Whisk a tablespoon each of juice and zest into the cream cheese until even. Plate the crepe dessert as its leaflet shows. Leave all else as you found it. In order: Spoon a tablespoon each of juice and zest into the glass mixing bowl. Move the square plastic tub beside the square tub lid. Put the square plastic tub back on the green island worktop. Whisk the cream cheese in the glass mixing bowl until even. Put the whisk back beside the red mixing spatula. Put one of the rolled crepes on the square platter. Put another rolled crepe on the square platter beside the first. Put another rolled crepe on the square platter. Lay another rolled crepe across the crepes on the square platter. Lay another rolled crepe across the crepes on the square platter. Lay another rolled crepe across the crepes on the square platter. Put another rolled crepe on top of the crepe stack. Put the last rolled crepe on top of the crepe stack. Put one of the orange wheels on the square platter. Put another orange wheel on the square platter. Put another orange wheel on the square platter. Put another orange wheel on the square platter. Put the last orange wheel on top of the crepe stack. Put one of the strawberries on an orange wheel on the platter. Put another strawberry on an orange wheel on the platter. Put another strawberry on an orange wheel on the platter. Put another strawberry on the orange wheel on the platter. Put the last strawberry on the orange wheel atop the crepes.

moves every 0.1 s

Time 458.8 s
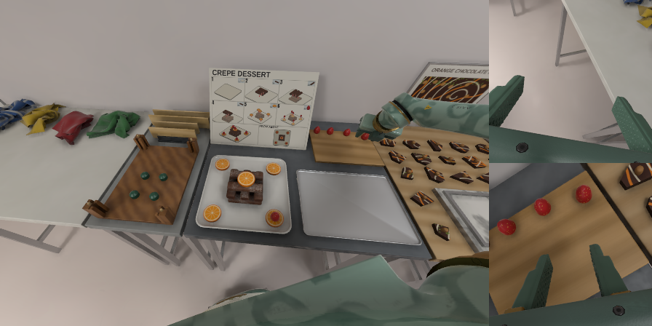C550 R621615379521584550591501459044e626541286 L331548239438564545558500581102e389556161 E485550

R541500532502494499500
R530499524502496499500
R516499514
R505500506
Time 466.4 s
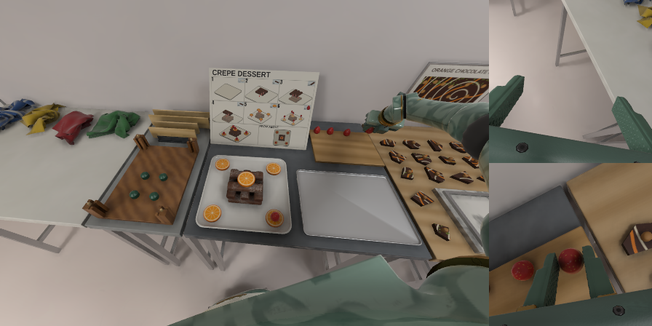C550 R637624398520583552594500465029e611552303 L331548239438564545558500581102e389556161 E485550

R475482496500499500500
R460473492500498500500
R449469489499498501500
R439471488499498501500e510483490
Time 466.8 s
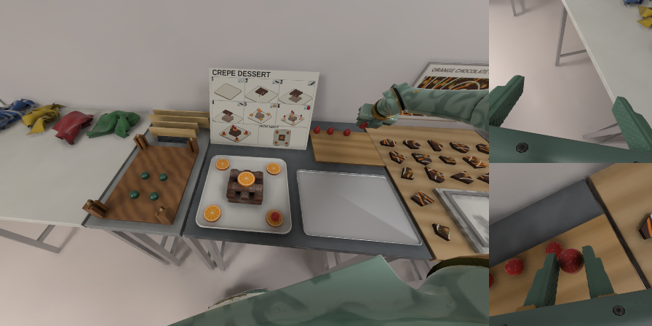C550 R622614395519583553594500467029e616541299 L331548239438564545558500581102e388555161 E485550

R435478488499498500500e503488496
R432487488500497500500
R431494488500497500500
R432499488499497500500
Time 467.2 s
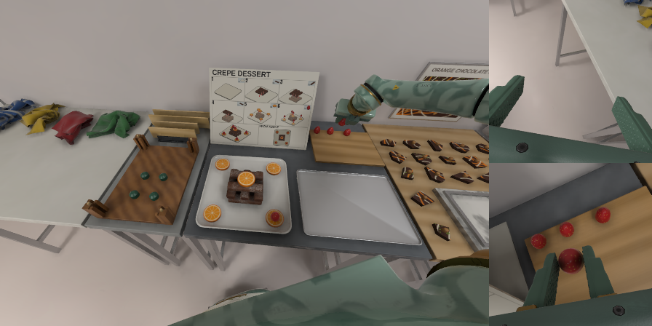C550 R595608391517583554595500470029e615537300 L331548239438564545558500581102e388555161 E485550

R431500488499497500500
R431501487500497500500e475494521
R432500486500497501500e471493522
R433499484500497501500e469493521
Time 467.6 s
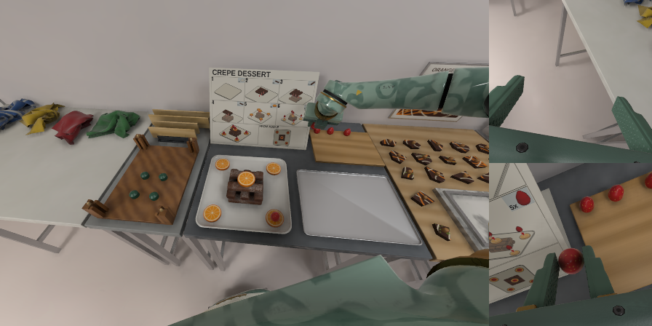C550 R566608386515583554597500474029e606535308 L331548239438564544558500581102e389555161 E485550

R434500479500497500500
R437501473500497500500
R440500467499497500500
R443499460499497500500e466490514
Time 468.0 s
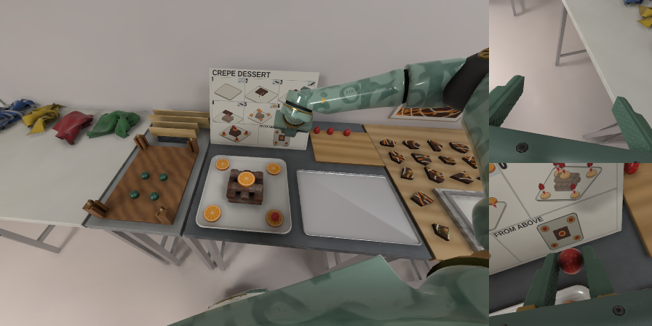C550 R539608375512583554598500478029e592533316 L331548239438564544558500581102e389556161 E485550

R447499455500497500500e465487512
R451500452500497500500
R453500450500497500500
R454501449499497500500
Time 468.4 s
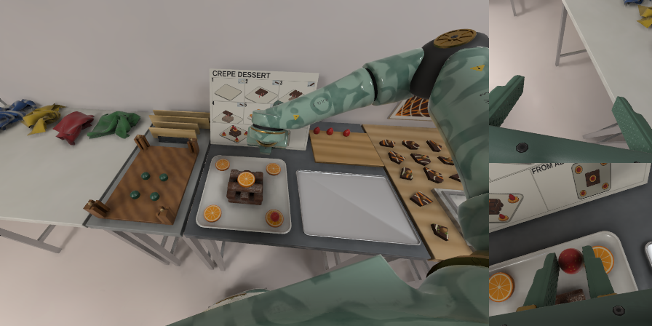C550 R518609356510583555598500482029e577531321 L331549239438564545558500581102e389556161 E485550

R453500449500497500500
R453502450500497500500e446499504
R453504450500497500500
R455512451
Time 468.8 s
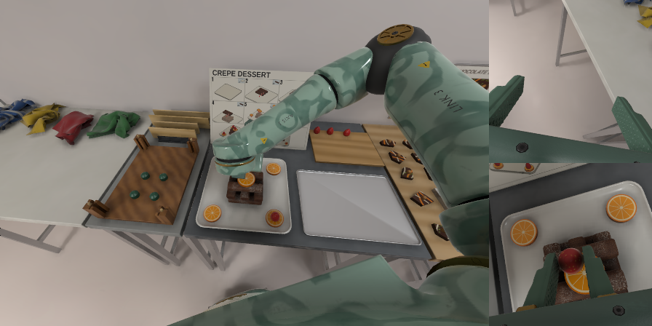C550 R498609335508583556599500486029e555530323 L331548239438564544558500581102e389556161 E485550

R456521452499498500500
R458531456499497500500e442522488
R462535460500497501500e446525484
R471536469
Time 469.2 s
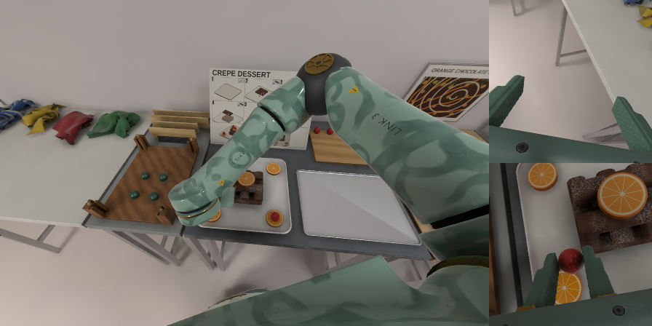C550 R482619319507583555599500489029e531539319 L331548239438564544558500581102e389556161 E485550

R480533480500499500500
R490526491
R497517497
R500508500
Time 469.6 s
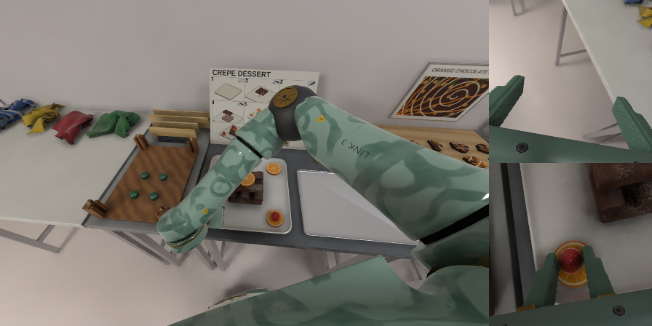C550 R475632311506583556599499490029e523548315 L331548239438564545558500581102e389555161 E485550

R500502500500499501510
R500500500
hold
hold
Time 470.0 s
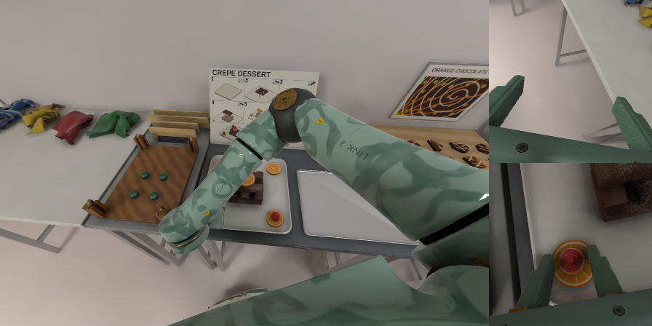C550 R475632312505583556600500491039e523548315 L331548239438564545558500581102e389555161 E485550

hold
hold
hold
hold
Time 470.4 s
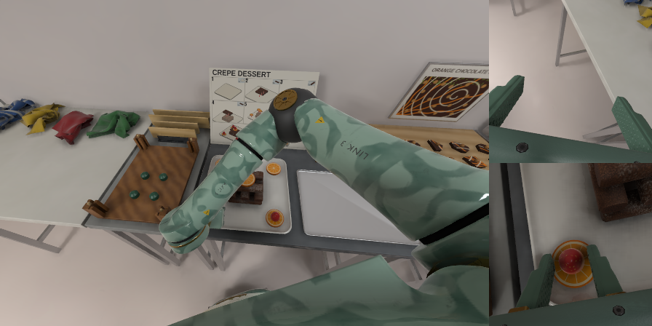C550 R475632312505583556600500491039e523548315 L331548239438564545558500581102e389555161 E485550

hold
R501498500
R501487500
R502474501
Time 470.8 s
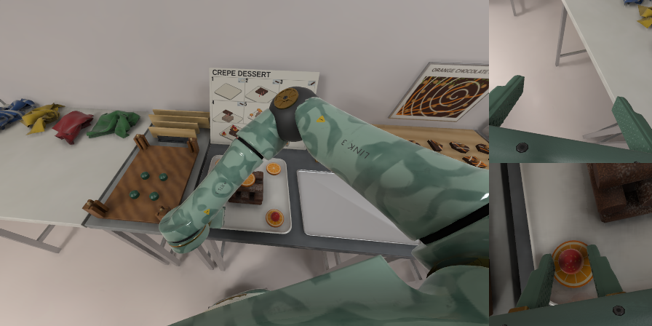C550 R475631312505583556600500491039e524547315 L331548239438564545558500581102e389555161 E485550

R510464508500499500500
R521460517500498500500e524458510
R533464527500496500500e540457513
R542471533499495499500e553465513
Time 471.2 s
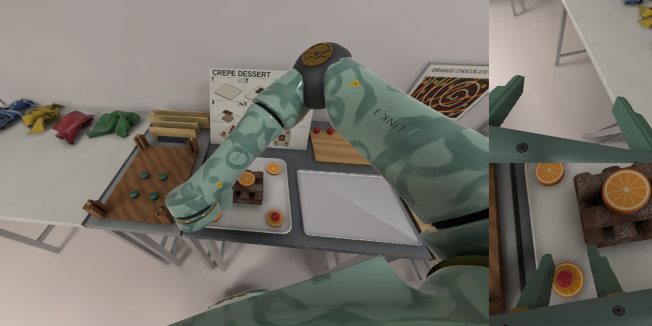C550 R483616318503583556600501494039e534532319 L331548239438564545558500581102e389556161 E485550

R548481537499494499500
R550489539500494500503
R551494540500494500500
R550496539500494500500
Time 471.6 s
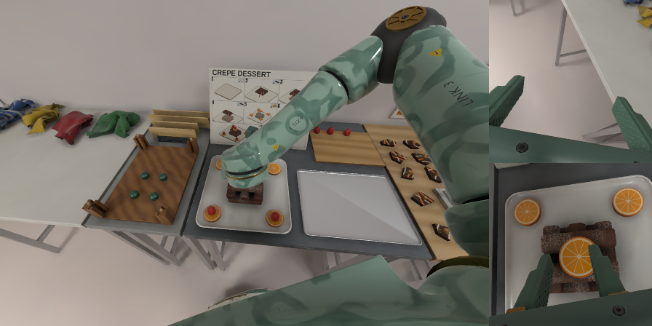C550 R501610332499583556600500502042e562524322 L331548239438564545558500581102e389555161 E485550

R551497539500493500500e566495489
R552498540500493500500
R550497539500494500500
R550497540500494500500e564517476
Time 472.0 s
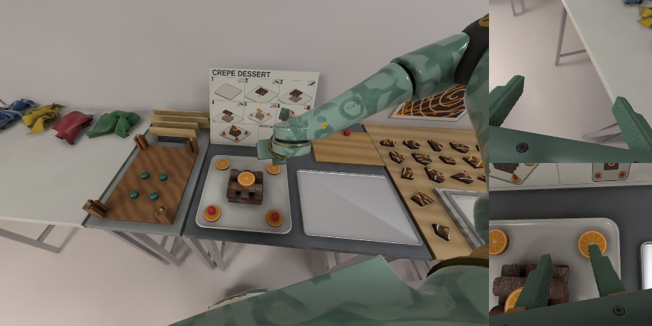C550 R525609350493583555599500513042e590524316 L331548239438564545558500581102e389556161 E485550

R550497540500493500500e561525471
R553498540500493500503e552524470
R551497540501494500500e537516474
R550498539501494500500e529514477
